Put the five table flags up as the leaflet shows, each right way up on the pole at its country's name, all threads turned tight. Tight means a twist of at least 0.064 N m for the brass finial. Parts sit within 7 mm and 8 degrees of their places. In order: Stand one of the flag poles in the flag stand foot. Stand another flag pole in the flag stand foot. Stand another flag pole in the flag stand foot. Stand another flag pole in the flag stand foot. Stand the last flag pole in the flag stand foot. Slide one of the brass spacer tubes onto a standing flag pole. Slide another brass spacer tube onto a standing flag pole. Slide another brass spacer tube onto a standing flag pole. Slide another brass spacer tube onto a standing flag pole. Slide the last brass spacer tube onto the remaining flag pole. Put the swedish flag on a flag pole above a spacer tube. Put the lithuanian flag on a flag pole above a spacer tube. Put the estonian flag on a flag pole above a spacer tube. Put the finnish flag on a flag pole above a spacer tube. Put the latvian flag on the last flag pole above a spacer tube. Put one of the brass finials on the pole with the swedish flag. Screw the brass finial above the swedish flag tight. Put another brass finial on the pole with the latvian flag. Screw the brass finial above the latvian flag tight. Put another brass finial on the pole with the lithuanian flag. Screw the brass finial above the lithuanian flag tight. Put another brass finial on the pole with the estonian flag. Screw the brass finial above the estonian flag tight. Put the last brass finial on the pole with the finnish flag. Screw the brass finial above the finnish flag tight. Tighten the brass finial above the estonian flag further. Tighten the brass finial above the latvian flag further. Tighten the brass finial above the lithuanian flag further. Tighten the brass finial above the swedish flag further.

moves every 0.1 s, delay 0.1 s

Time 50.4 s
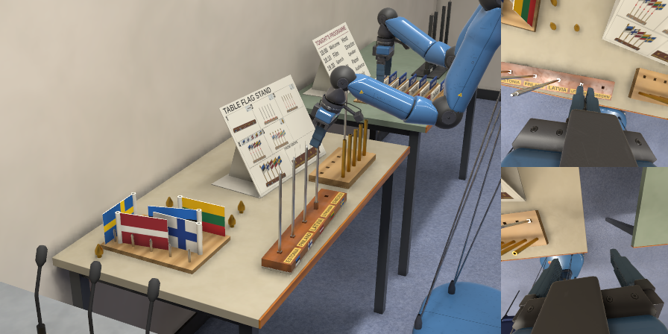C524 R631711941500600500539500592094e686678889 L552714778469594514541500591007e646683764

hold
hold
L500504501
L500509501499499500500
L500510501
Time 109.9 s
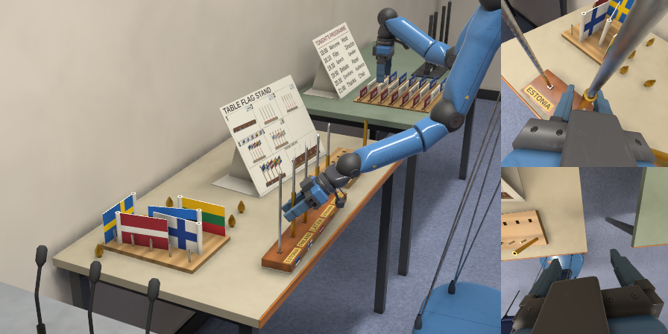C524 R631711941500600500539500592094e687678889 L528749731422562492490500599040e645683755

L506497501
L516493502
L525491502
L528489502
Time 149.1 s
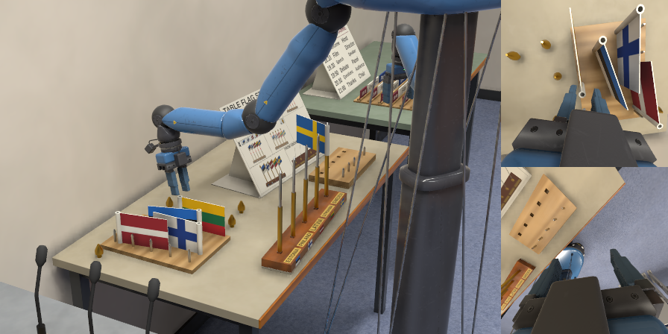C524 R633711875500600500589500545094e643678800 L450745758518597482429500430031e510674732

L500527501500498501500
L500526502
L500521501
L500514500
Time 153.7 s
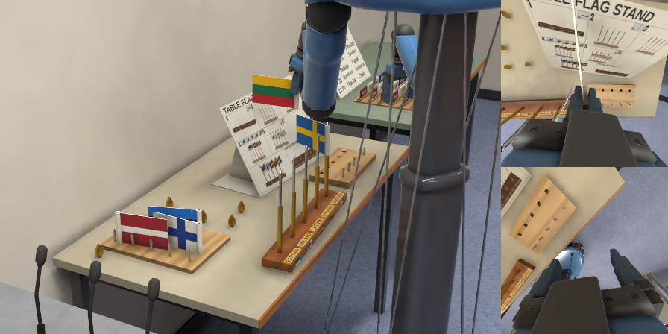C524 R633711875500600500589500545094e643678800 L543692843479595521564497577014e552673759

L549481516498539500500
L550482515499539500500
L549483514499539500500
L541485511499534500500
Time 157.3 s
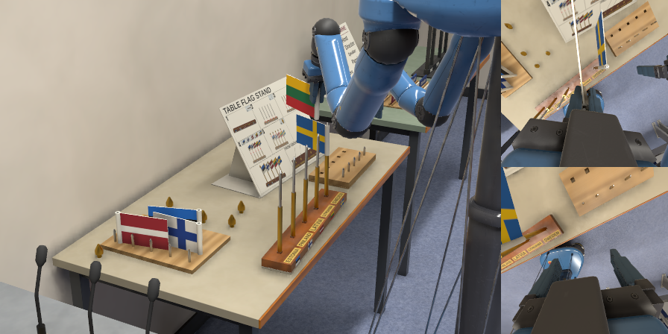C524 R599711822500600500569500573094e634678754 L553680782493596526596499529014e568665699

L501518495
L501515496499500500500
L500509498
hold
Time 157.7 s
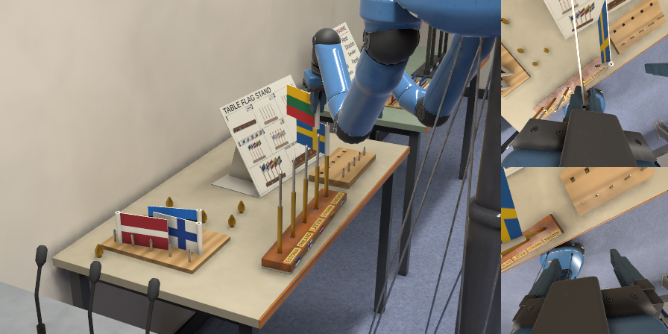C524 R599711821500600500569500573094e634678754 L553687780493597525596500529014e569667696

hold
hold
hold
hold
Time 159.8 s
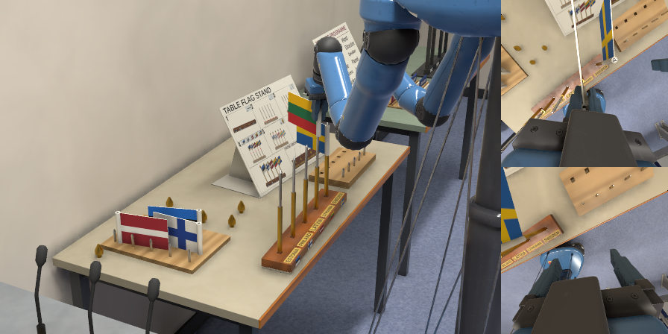C524 R599711821500600500569500573094e634678754 L554692778493597525596500529014e570670692

hold
L499497500
L499491501
L498488504500498500500
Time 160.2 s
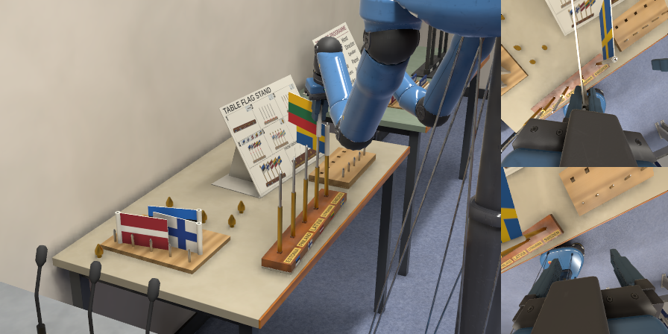C524 R600711821500600500569500573094e634678754 L554692778493597525596500529014e570670692

L498490505499497500500
L499494503
hold
L500499500
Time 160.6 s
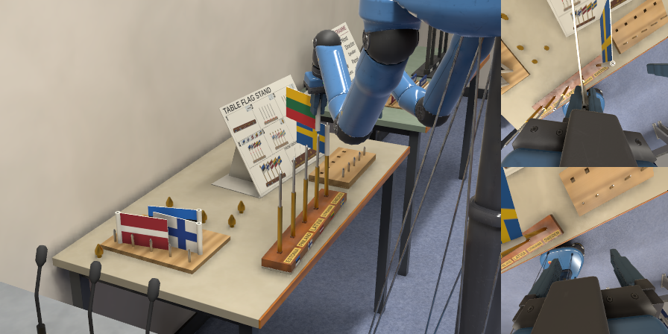C524 R599711822500600500569500573094e634678754 L553688780492597523595500532014e569667696

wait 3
L500500500
hold
L500500500
hold
L500500500
hold
L501500499
L502502496
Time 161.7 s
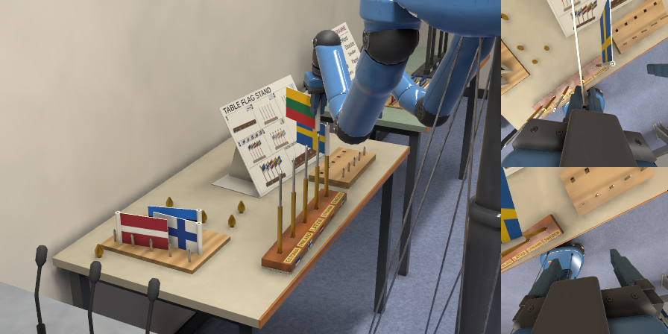C524 R599711822500600500569500573094e634678754 L553688780492597524595500532014e569667696

L502503495
L501504497
L500507499
L500512500
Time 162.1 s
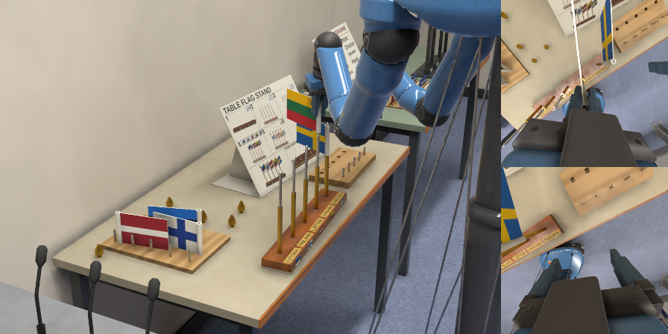C524 R599711822500600500569500573094e634678754 L554690779492597524595500532014e570668694

L500511500
L500505500
hold
hold
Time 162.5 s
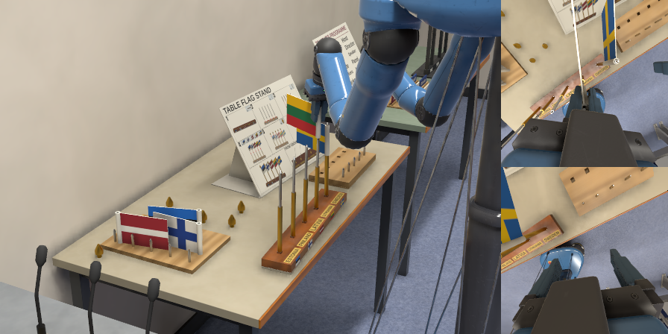C524 R599711822500600500569500573094e634678754 L554694779492597524595500532014e570669693

L500512499
L501525499
L501535500501500501500
L500538500
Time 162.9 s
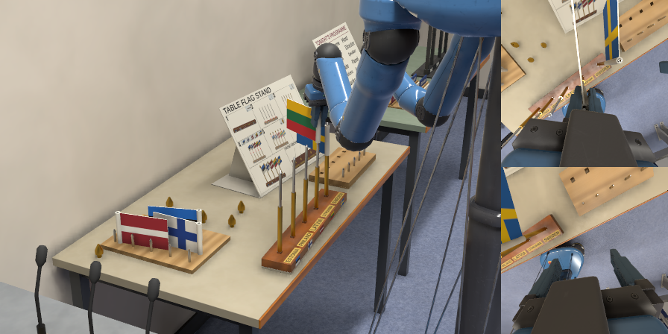C524 R599711822500600500569500573094e634678754 L554699779492597523595500532014e570671691

L500535499
L500528499
L500520500
L500513500
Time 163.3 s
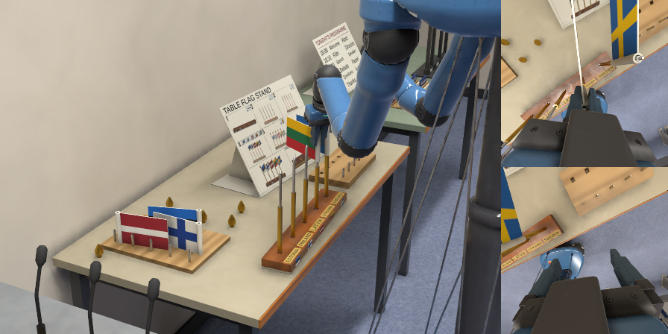C524 R599711822500600500569500573094e634678754 L554714779492597524595500532014e571674687

L500507500
hold
hold
L500500499500500500517
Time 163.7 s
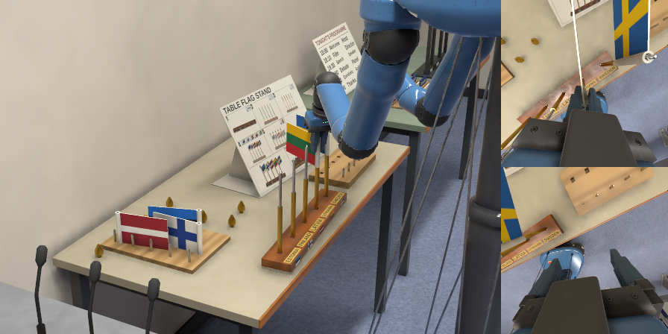C524 R599711821500600500569500573094e634678754 L554718779492597524595500532014e571674686

hold
hold
hold
hold
hold
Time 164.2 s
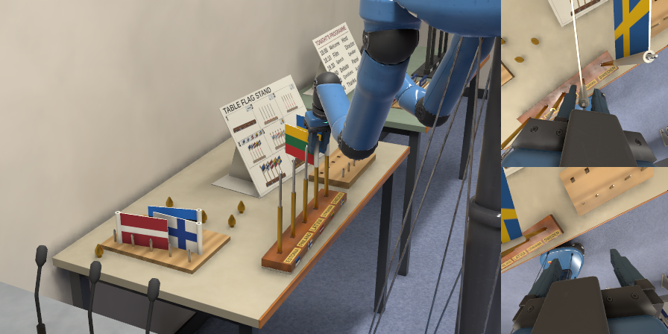C524 R599711822500600500569500573094e634678754 L554718779492597524595500532031e571674686

L500498500
L500488500
L500477500
L500471500
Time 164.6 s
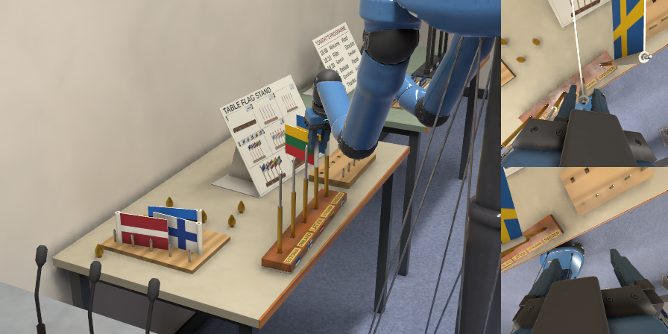C524 R599711822500600500569500573094e634678754 L554715779492597524595500532031e571674687

L500469500
L500468500
L498470499499499500500
L485481494498496500500
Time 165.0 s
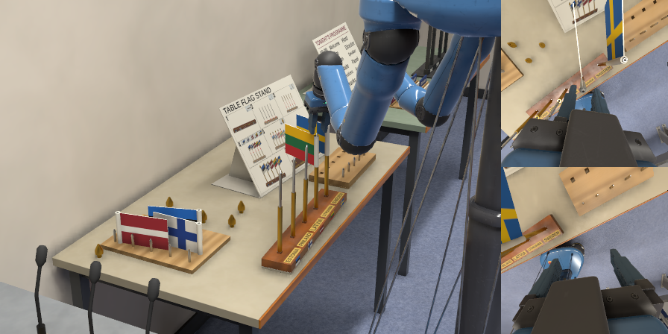C524 R599711822500600500569500573094e634678754 L554701778491597524595500532031e570672689

L471495489498492500500
L461510484498490500500
L456520482497489501500
L454524481498489501500
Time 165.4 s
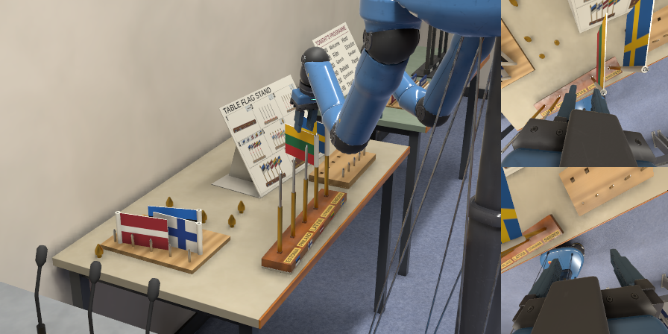C524 R599711822500600500569500573094e634678754 L540701773489597520590502543031e566671689

L455524482499489502500
L456525482499488502500
L456525481500489502500
L456524481501490503500
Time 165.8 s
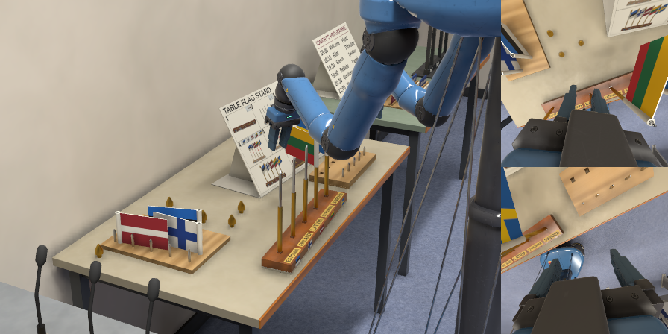C524 R599711822500600500569500573094e634678754 L520712765484597515581504558031e560673685

L456523481502489503500
L455524481503489504500
L455524480503490504500
L456523480503491504500
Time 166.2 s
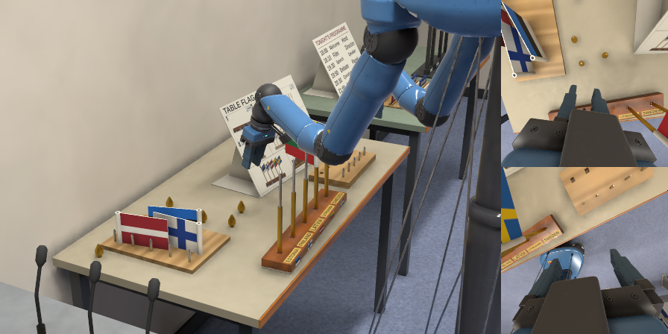C524 R599711822500600500569500573094e634678754 L500723756477596515570506571031e555675680

L456523481504491505500
L456522480506491506500
L455522479506491506500
L456522479507492506500
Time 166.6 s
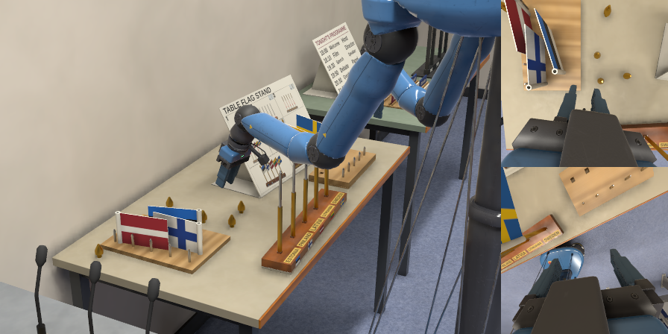C524 R599711822500600500569500573094e634678754 L481734747468593518559505580031e550675675

L457521480508492506500
L464518483507493506500
L474513488506495505500
L487506494504497503500
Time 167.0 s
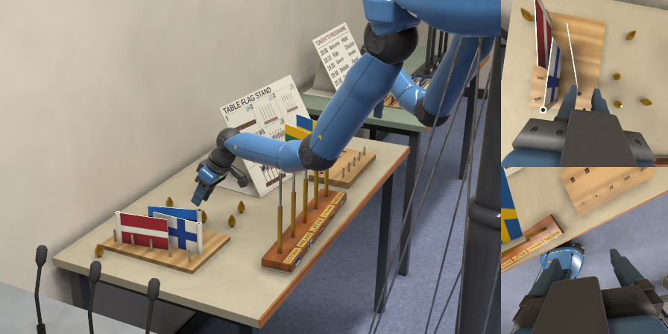C524 R599711821500600500569500573094e634678754 L464743739458588523550501587031e545675672

L496501498
hold
hold
hold
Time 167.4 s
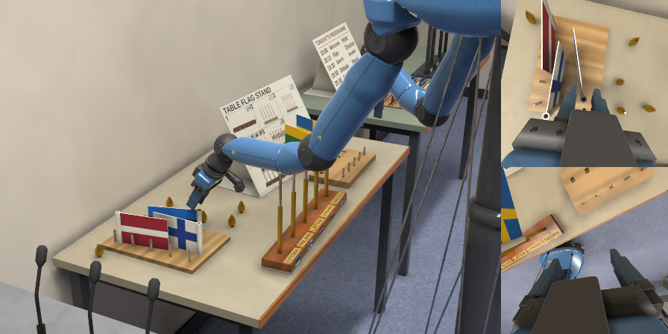C524 R599711822500600500569500573094e634678754 L462744738456587524548500588031e544675671

hold
L500511501
L500523501
L500527501
L500525501
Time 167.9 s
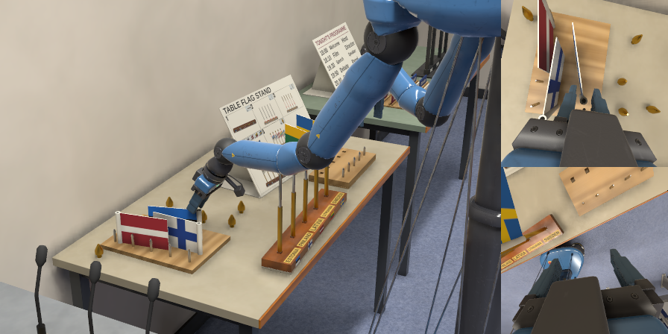C524 R599711821500600500569500573094e634678754 L461749738456587524548500588031e543674672

L500520501
L500514500
L501507500
hold
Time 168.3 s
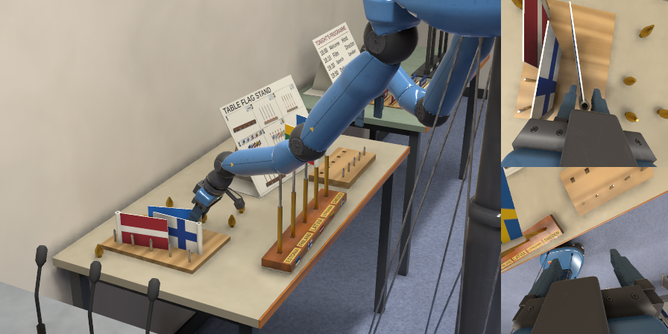C524 R599711822500600500569500573094e634678754 L461758739456587524548500588031e539670676

hold
L500500499500500500469
hold
hold
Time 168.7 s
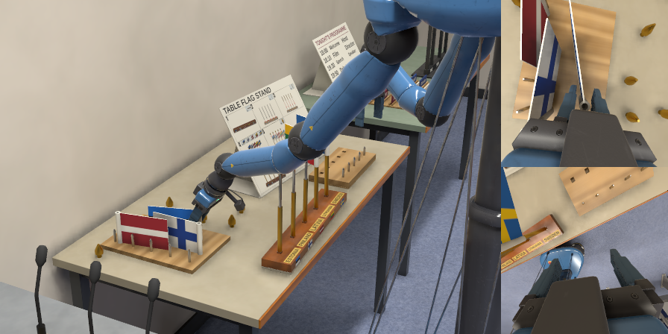C524 R599711822500600500569500573094e634678754 L461758739456586524548500588029e539670676

hold
hold
hold
hold
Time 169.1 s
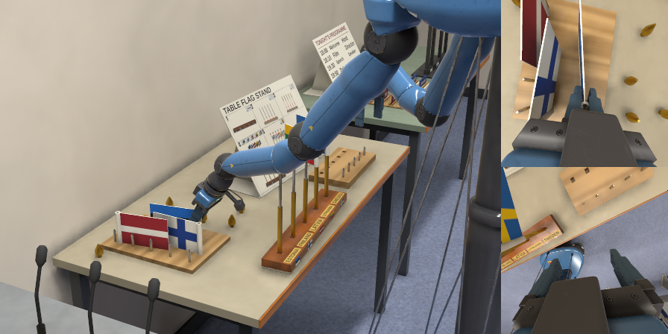C524 R599711822500600500569500573094e634678754 L461758739456586524548500588015e539670676

hold
L500489500
L500478500
L501473500
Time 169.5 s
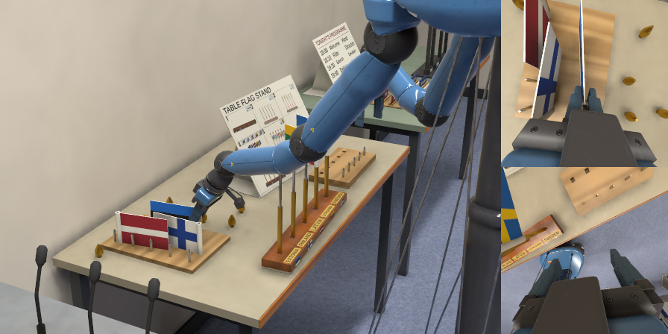C524 R599711822500600500569500573094e634678754 L461755739456587524548500588014e540671675

L501473499
L500471499
L501468499
L510464496500503499500
